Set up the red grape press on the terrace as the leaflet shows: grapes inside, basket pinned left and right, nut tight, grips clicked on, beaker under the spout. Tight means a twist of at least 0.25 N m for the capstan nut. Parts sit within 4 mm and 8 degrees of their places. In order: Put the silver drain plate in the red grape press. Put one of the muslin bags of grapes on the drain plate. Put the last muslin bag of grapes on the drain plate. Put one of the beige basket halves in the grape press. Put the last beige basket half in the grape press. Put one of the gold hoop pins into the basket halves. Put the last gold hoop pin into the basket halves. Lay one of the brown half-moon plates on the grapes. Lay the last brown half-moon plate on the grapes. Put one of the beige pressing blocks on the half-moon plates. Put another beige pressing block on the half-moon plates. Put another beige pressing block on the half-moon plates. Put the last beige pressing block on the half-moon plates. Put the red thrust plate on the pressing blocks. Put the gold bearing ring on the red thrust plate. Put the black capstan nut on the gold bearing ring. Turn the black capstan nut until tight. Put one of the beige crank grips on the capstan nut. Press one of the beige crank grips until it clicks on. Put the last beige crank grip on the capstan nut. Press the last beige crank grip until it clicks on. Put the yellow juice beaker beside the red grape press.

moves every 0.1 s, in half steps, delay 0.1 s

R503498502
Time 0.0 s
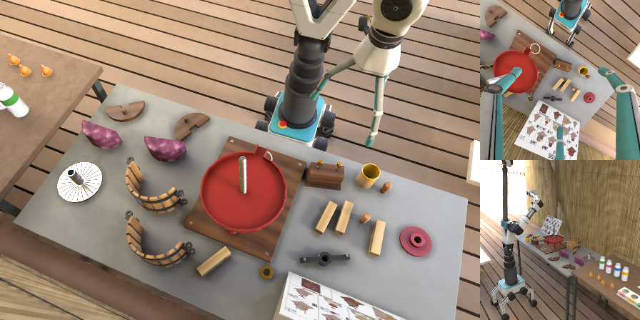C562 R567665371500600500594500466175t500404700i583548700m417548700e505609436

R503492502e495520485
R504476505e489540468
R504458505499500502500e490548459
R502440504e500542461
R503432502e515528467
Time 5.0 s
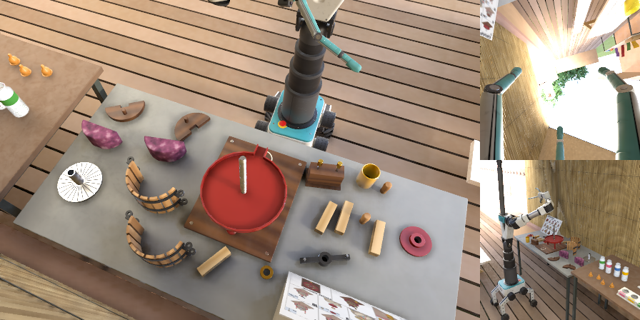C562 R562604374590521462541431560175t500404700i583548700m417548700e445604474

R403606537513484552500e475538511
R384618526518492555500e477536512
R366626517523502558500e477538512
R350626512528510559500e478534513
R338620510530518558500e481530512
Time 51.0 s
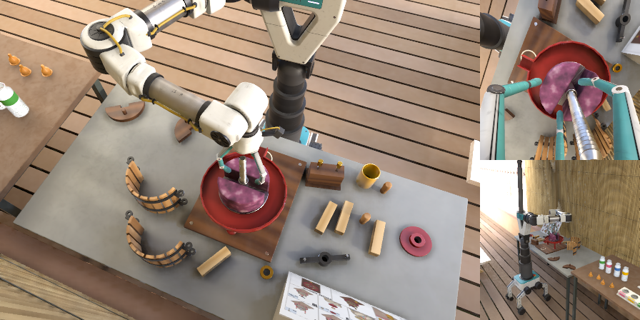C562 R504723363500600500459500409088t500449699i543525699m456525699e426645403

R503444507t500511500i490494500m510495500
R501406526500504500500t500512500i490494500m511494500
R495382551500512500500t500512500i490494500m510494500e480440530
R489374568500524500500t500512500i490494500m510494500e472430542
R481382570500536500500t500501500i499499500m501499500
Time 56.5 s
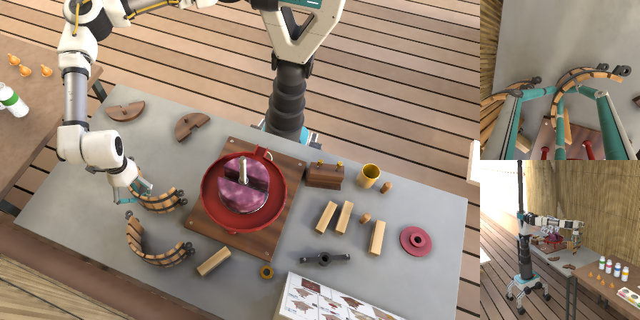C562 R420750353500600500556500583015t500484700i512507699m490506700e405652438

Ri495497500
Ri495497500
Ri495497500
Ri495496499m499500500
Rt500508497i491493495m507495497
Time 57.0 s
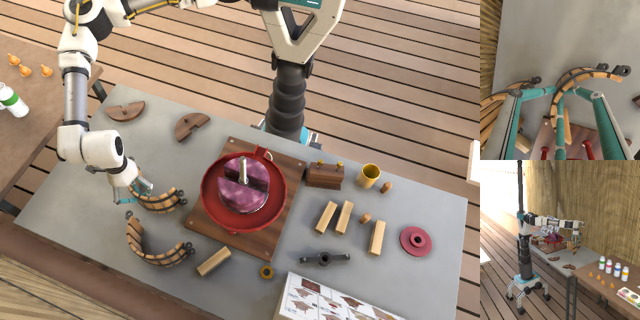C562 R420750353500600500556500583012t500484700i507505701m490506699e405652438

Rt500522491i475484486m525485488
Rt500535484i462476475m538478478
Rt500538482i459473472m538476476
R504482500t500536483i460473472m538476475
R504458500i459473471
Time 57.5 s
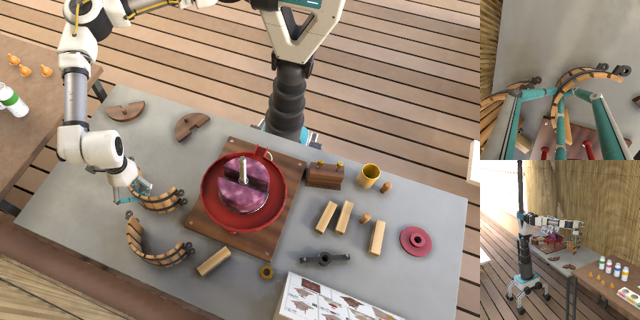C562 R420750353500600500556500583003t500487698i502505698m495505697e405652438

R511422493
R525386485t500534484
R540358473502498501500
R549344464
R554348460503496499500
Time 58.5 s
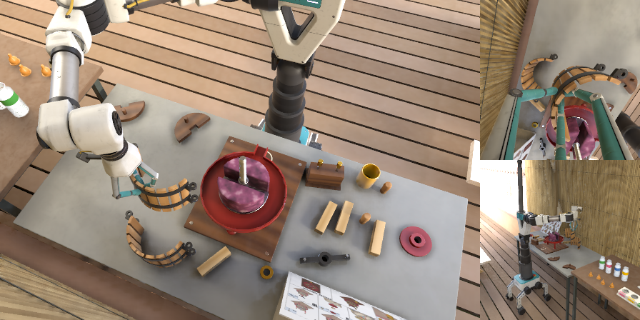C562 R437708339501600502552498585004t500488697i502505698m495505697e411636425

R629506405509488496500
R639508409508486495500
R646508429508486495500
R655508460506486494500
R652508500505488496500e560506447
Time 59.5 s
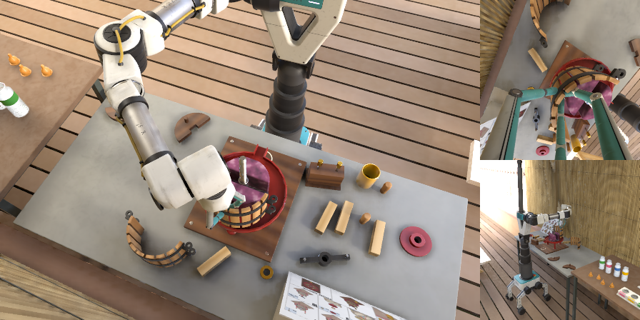C562 R490714328504599512538487591004t500488697i502505698m495505697e437639393

hold
hold
hold
hold
hold
hold
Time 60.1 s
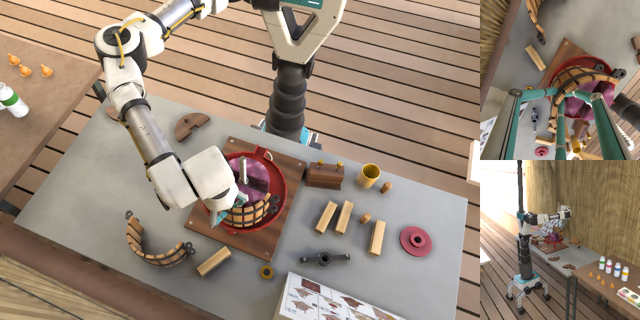C562 R491716329505599512538487591004t500488697i502505698m495505697e437640393

R503500499501492498500
R502504501501486498500
R505514510
R510520522
R515524533
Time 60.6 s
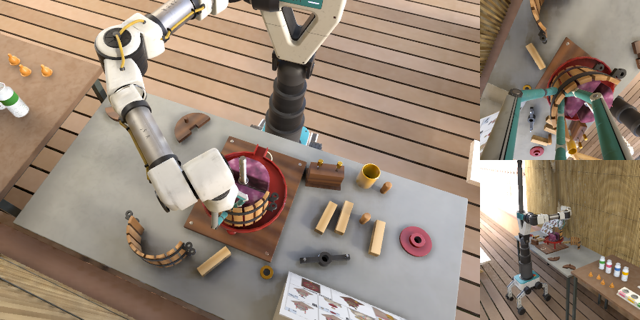C562 R491718329505599513533486593004t500488697i502505698m495505697e437641393

R516522535
R517518534
R513510529502500501500
R509504520
hold
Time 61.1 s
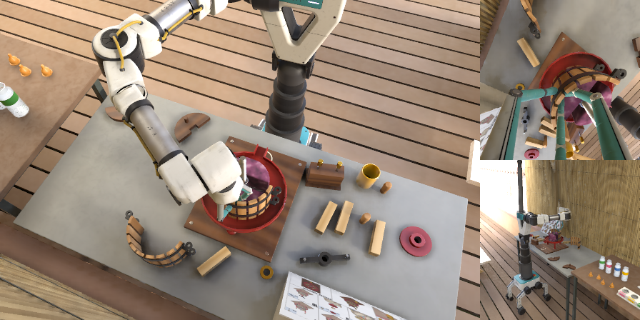C562 R493722336505599513533486594004t500488697i502505698m495505697e434643395

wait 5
Rt500518494i478485488m521487490
Rt500500501i500500501m500500501
Rt500499500i501500500m499500500
Rt500499499i501500499m499500499
Rt500499499i501500499m499500499
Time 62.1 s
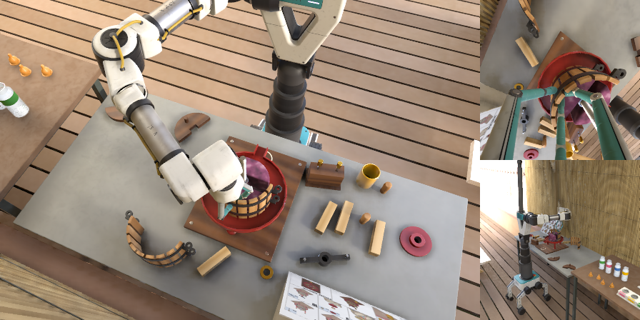C562 R494722336504599514533486593008t500486698i503507700m493507698e434643395

Rt500498500i502500500m498500500
Rt500498500i502501500m498501500
Rt500498500
Rt500500499
Rt500501500i503500500m498501500
Rt500500501i508502500m496501501
Rt500499502i508502500m495501501
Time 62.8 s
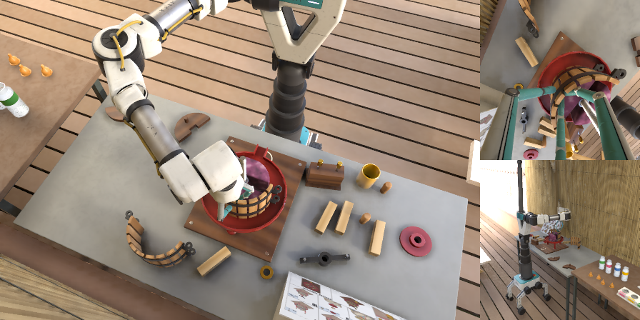C562 R494722336505599514533486593014t500484697i507508699m490508698e434644395

Ri506501501
Rt500499501m498500501
hold
hold
R502476501t500497500i503501500m497502500
R502452501t500492500i509504499m492504500
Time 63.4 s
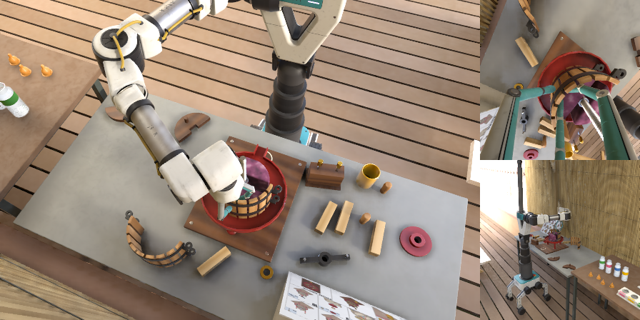C562 R494722336504599514533486593023t500482699i515510700m485509699e434644395

R498418499i510504499
R489406496i509503499
R463422484497500501500i503500500
R433460471497502501500i499499501
R404502458496504502500i497499501
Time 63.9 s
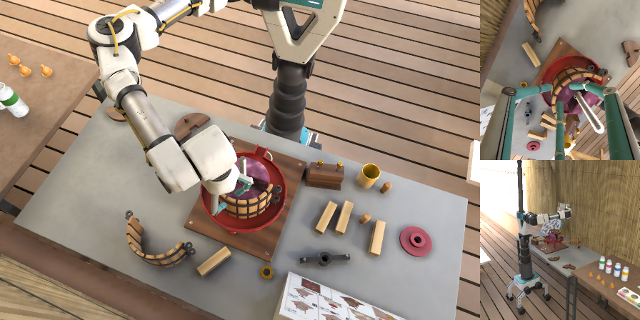C562 R490707335504599513533487594042t500474699i526514699m477513699e434637396

R386530450493508503500
R375550448490510505500
R371558446490510505500
R370560448490510505500
R371562446490510505500
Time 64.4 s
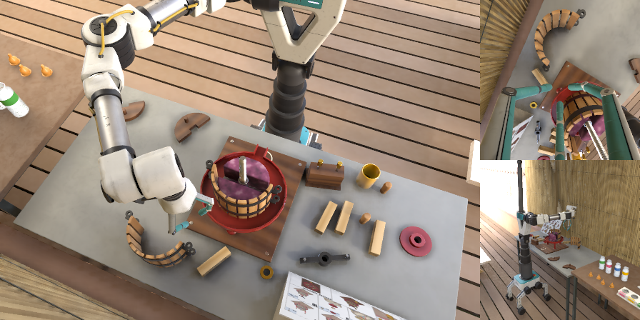C562 R465715324503600508538492592040t500474699i523513700m477513699e429640400

R371562446490510505500
R373560447490508505500
R381560449490506505500
R394558455491506504500
R426556467
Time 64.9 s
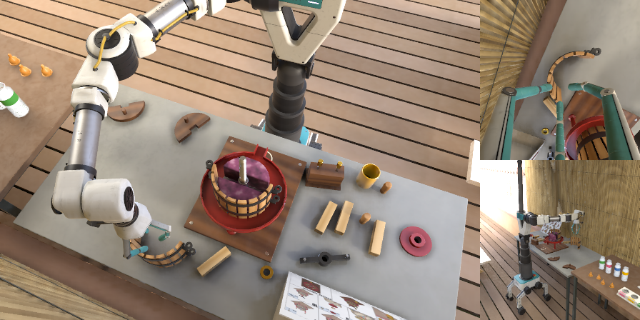C562 R437729312501600502544498590040t500474699i523513700m477513699e429647400

R458552481
R485536493
hold
hold
hold
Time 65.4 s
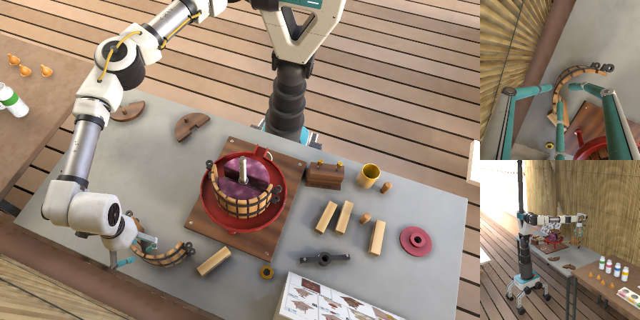C562 R429738308500600500545500589040t500474699i523513700m477513699e432653397

hold
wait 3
R502512501
R502530501502500501500
R503544502
R504546500
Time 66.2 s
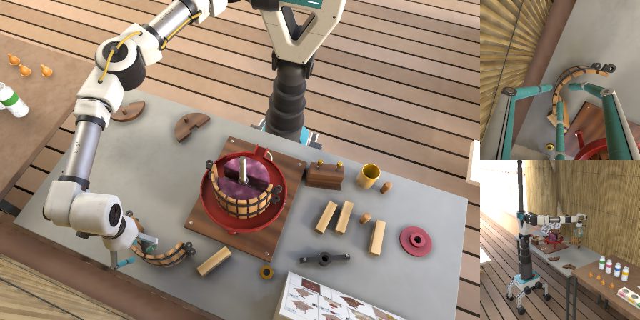C562 R429740308500600500545500589040t500474699i523513700m477513699e432654397

R503542502
R503538502
R503526502
hold
hold
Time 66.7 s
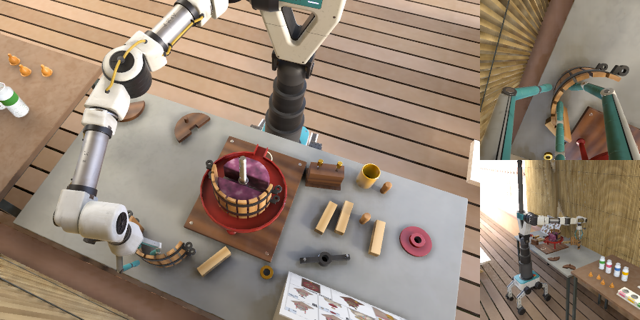C562 R430749308500600500545500589040t500474699i523513700m477513699e435659396

R502498504
hold
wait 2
Rt500502500i497498500m502499500
Rt500504500i495497500m504498500
Rt500504500m504498500
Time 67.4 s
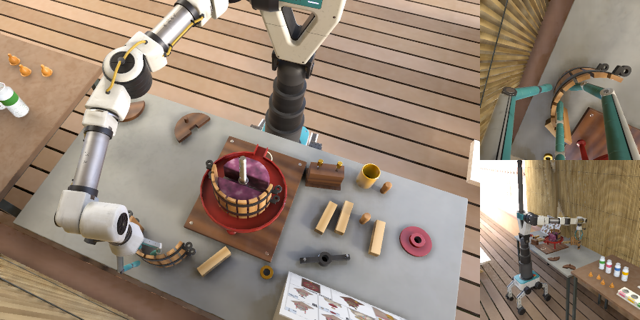C562 R430750308500600500545500589037t500475699i521512700m478512699e435659396

Rt500504500i495497500m504498500
Rt500504500i495497500m504498500
Rt500504500i495497500m504498500
Rt500504500i495497500m504498500
Rt500504500i495497500m504498500
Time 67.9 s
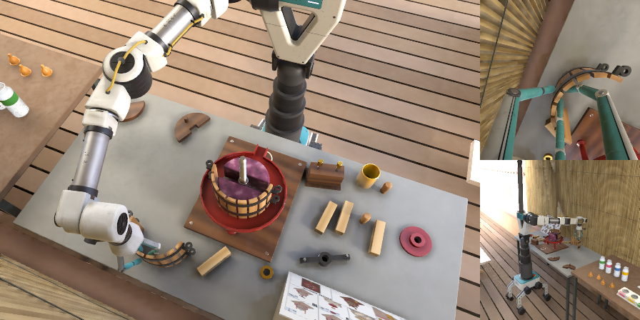C562 R429750308500600500545500589023t500482699i514508700m484509699e435659396

Rt500504500i495497500m504498500
Rt500504500i495497499m504498500
Rt500499500i495497499m504498500
Ri495496499m504497500
Rm499500500
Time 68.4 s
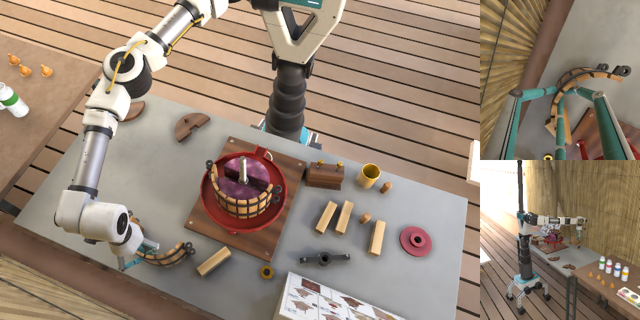C562 R429750308500600500545500589012t500484700i508506700m490506699e435659396

Rt500507498i494495497m506496497
Rt500522492i478486488m524486488
Rt500534484i464477476m538477477
R503492502t500538482i460474472m538475475
R503472502t500536483m539475474
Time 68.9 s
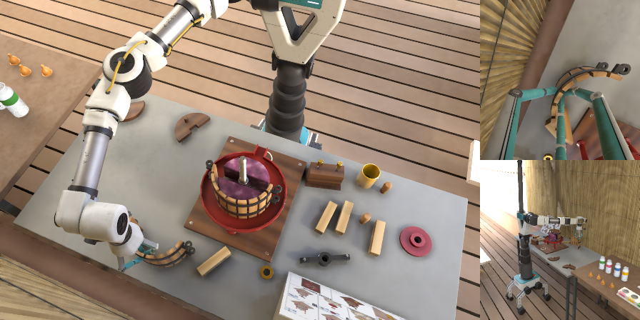C562 R429750308500600500545500589003t500487698i503504698m496505697e435659396

R506444506t500535484i460474472
R515406514t500534484
R528376524500496500500
R538356534500490500500e463422531
R545348538500482500500t500533485
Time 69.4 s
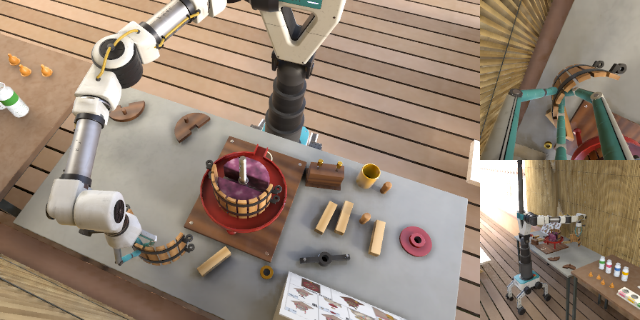C562 R432734310499600500544500590003t500488697i503505698m497505697e430652399

R547348542500476500500
R549348543500468500500
R548348545500460500500
R551350547500450500500
R557356553501434503500
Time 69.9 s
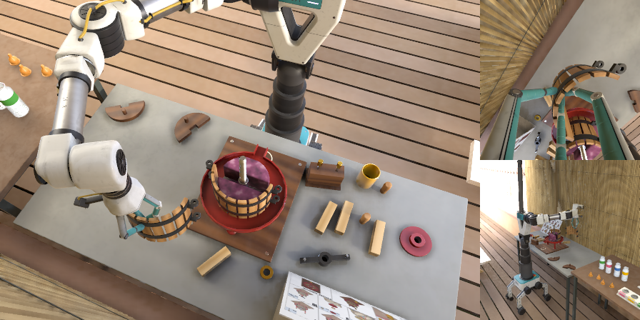C562 R441703318499600498524502597003t500488697i503505698m497505697e424636406

R569366560501416503500
R580384572500396504500
R590404580498382503500
R596426586499374506500e485470533
R596442588500372507500e488476528
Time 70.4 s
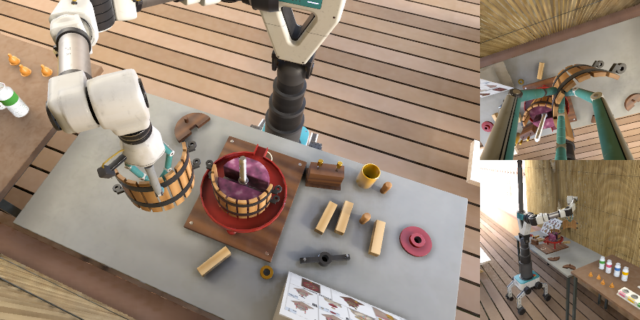C562 R456678332498600495456503590003t500488697i503505698m497505697e421624413

R599450588499370509500e492480521
R598454589499370509500e492488516
R598456589501370510500e499484509
R598456589500370512500
R601462589502370513500e512478496
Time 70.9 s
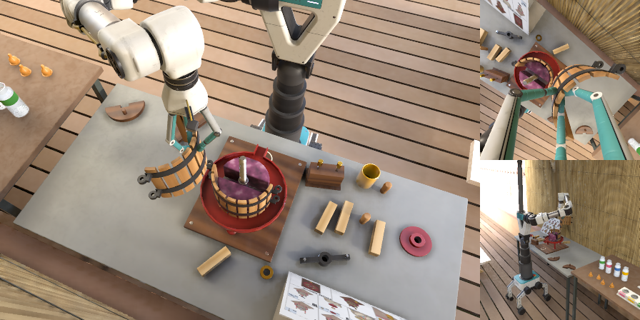C562 R476668350497600491401498516003t500488697i503505698m496505697e419619418

R599466588501370514500e514466499
R598482589502370515500e518470494
R598500589502374515500e518482485
R597534587503388514500e519504472
R591566581503406511500
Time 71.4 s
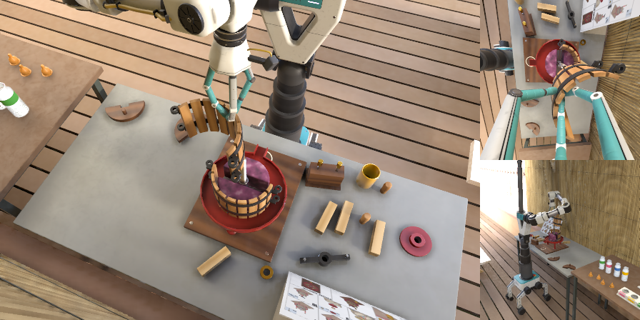C562 R497665369495599488430488430003t500488697i503505698m496505697e423613416

R580600572502434508500
R566620561501460505500
R547638542501480503500e508558463
R528646526
R515648514
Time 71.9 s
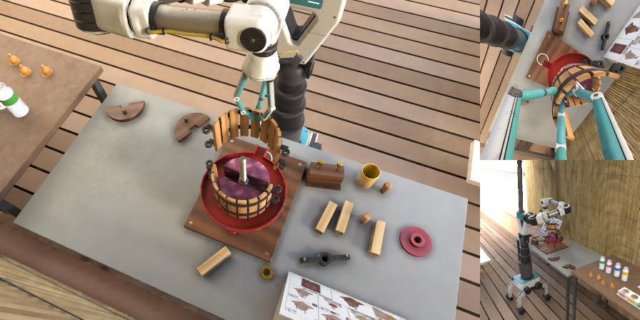C562 R511688381495599487463486408003t500488697i503505698m497505697e428620406

R508642510
R508616507
R506584506
R504546505
hold
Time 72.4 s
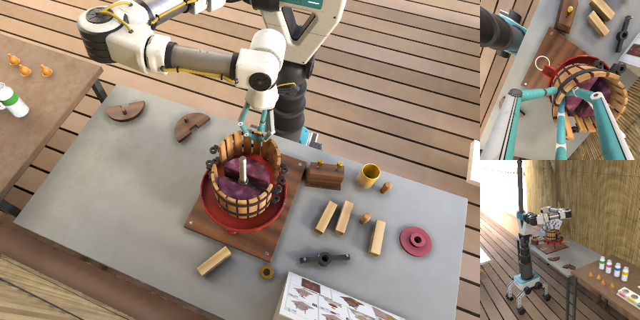C562 R512714382495599487463487408003t500488697i503505698m497505697e429635401

hold
hold
hold
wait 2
R502510497498502499500
R501522494e491510507
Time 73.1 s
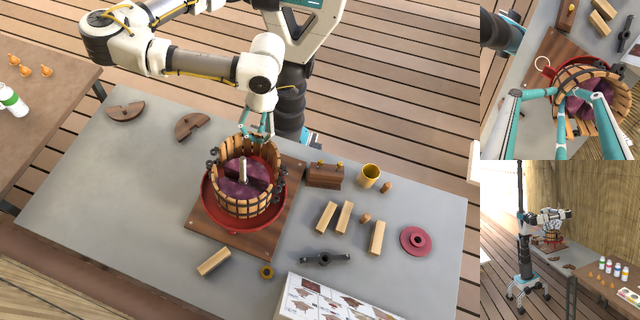C562 R512716383495599487463486408003t500488697i503505698m497505697e429637401

R498532492498504499500
R499532490500504500500
R497524486499504502500
R495512481
R493504477
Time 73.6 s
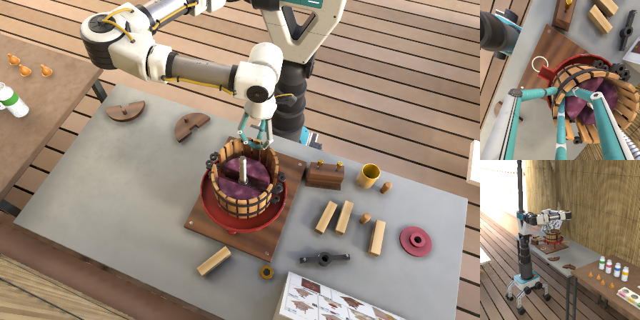C562 R512722381495599487461486409003t500488697i503505698m497505697e428640401

R491500476
R491500476
R491498476
R496498484
hold
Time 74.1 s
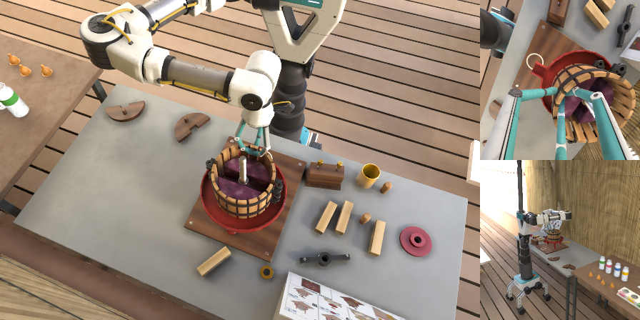C562 R510722375495599487460486409003t500488697i503505698m497505697e427640402

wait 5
R503500499t500517493i478486488m521486489
Rt500500499i500500501m500500501
Rt500499500i501500500m499500500
Rt500499500i501501499m499501499
Rt500499500i501501499m499500499
Rt500499500i502501500m498501500
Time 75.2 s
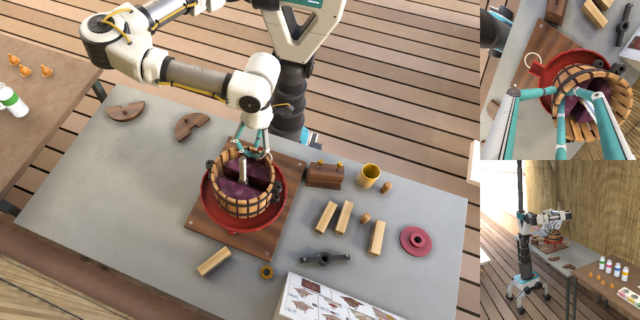C562 R509722374495599487460486409009t500485697i505506699m494507698e427640402

Rt500498500
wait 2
Rt500499501i507502500m494502501
Ri508502500m493502501
Rt500500501i507502500m494501501
Rt500500501i503501501m496500501
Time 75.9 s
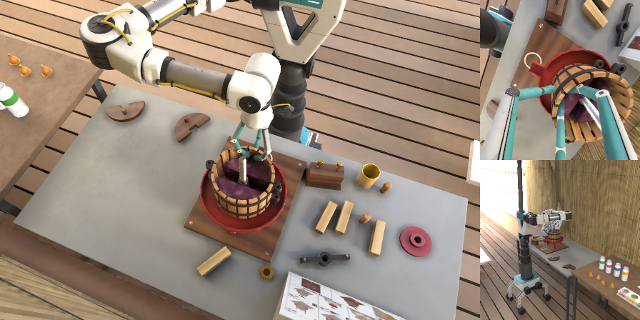C562 R509723374495599487460486409021t500482698i514509699m487509699e427640402

hold
R502494501t500498501i502501501m497501501
R503476502m498501500
R503452502
R510422503t500499500i501500500
R520404502
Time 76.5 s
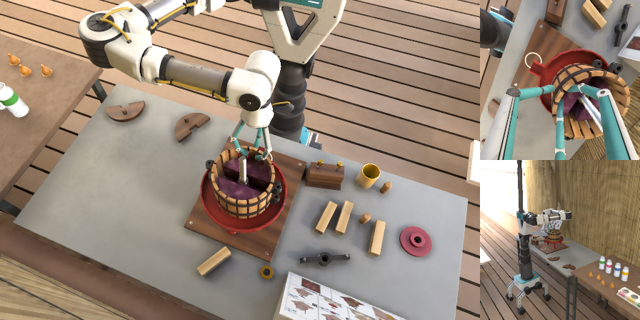C562 R509720374495599487460486409027t500480700i517510700m483510699e427639402

R549420504503500499500
R579454505505498499500e557470452
R610498508508496498500e581492432
R628530509509496496500e603512422
R635556512512496496500
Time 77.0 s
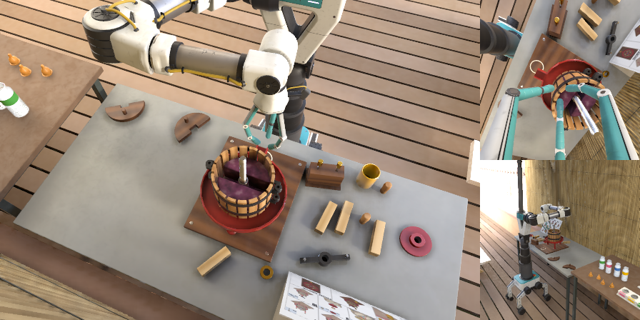C562 R520707375496599489461488409028t500480700i517510700m483510699e436631395

R635572512512496496500
R631582511510494495500
R629584510510494495500
R622582511508496495500
R610580510505498496500
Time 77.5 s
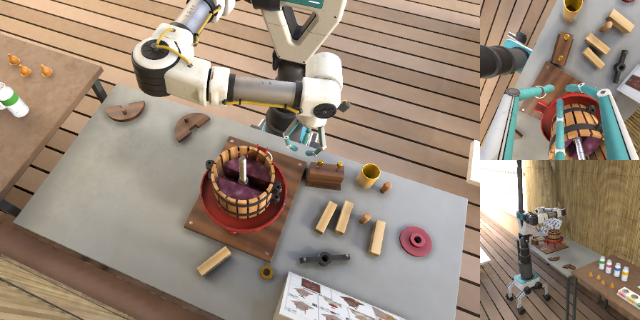C562 R548721377499600498464497407028t500480700i517510700m483510699e461641380

R579572508502498497500
R545560506
R520538502
hold
hold
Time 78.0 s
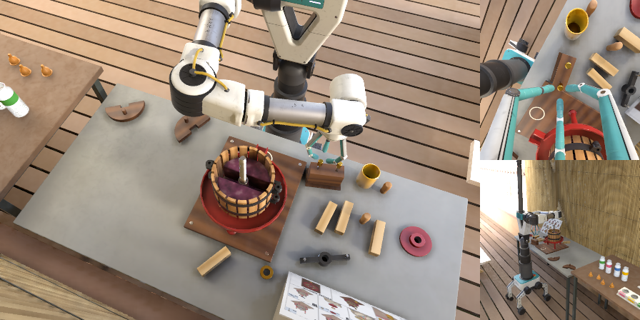C562 R564736379500600500466500406028t500479700i517510700m483510699e476651375

hold
hold
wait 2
R502516501
R502532501
R502544501
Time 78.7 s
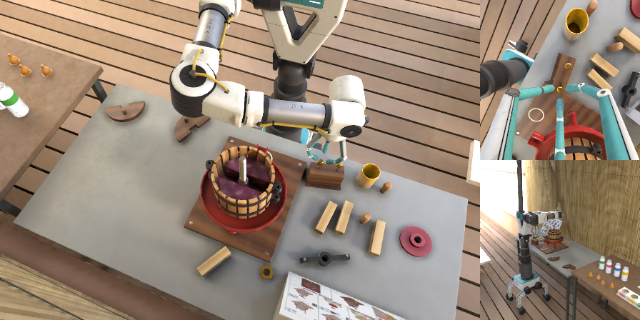C562 R564737379501600500466500406028t500479700i517510700m483510699e476651375

R502542501499498502500
R501528503
hold
R502504501500500500500
hold
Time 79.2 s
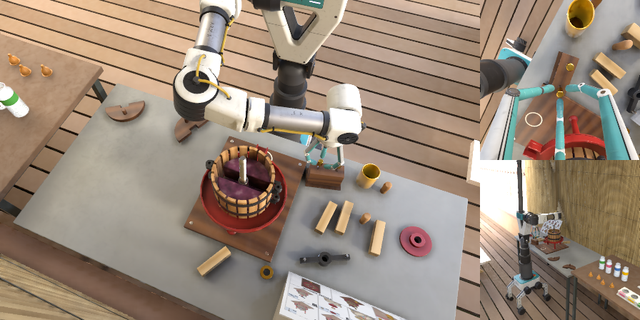C562 R563745379500600500466500406028t500479700i517510700m483510699e477655375

hold
hold
hold
Rt500506500i495497500m504498500
hold
Rt500506500i495497500m504498500
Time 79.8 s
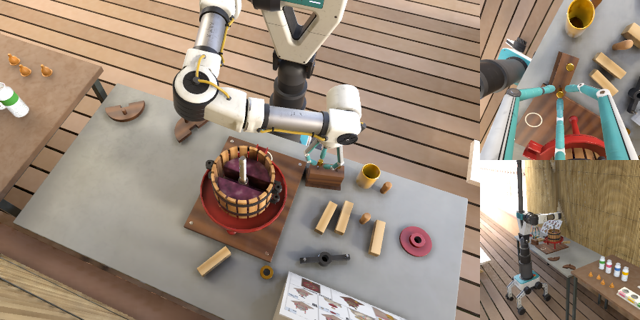C562 R564745379500600500466500406022t500483700i515509700m485509699e476655375

Rt500506500i495497500m504498500
Rt500506500i495497500m504498500
Rt500501500i499499500m500499500
Rt500504498i494496497m505496498
Rt500507497i490494495m509494496
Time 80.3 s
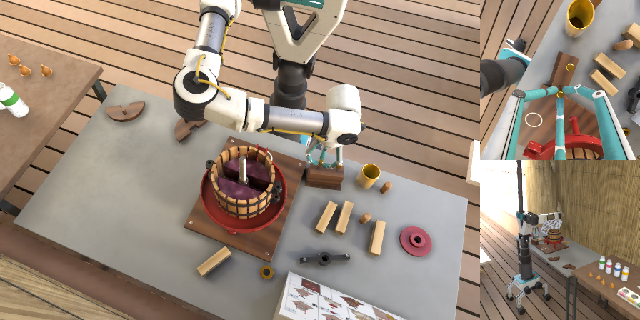C562 R564745379500600500466500406014t500488700i511507700m487507700e476655375

R502488501
R502466501i492495497
R502432501m509496497
R503398502
R502378501
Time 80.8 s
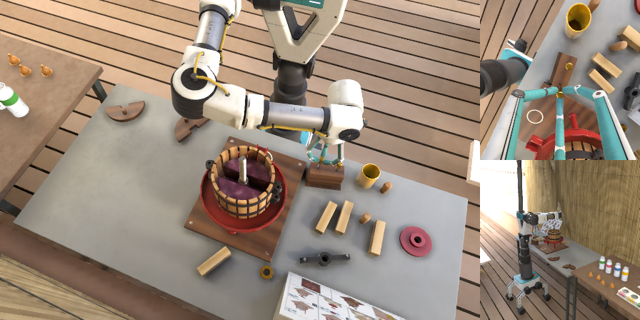C562 R563738379500600500466500406012t500489699i510506699m488507699e476653375

R500378500
R487392487502498501500
R465406469502492501500
R441412446502484501500
R424412433500472500500
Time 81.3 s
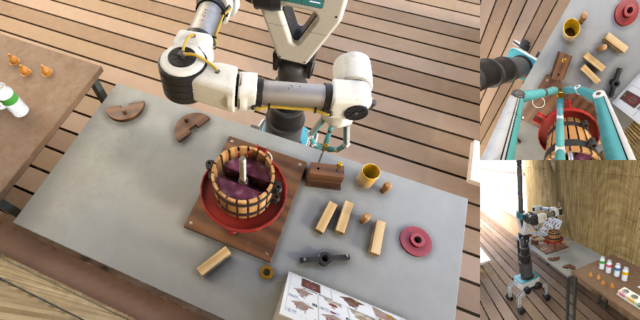C562 R560715376500600500469500405012t500489699i510506699m488507699e472640376

R415408423499466502500
R411406423499460502500
R412404421499460502500
R412404421500460500500
R414414422500462500500
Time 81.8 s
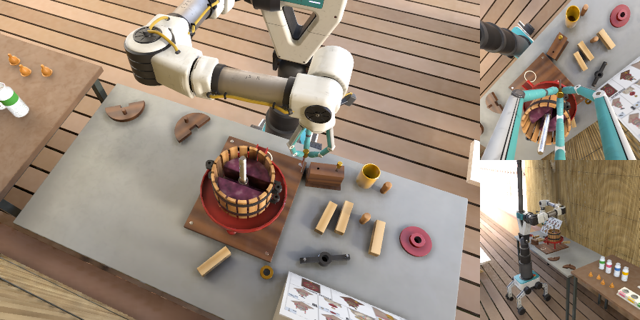C562 R541696359500600500494500400012t500489699i510506699m488507699e457632382

R418432427499468502500
R433462441499476502500
R457498460
R477518479
R493518491
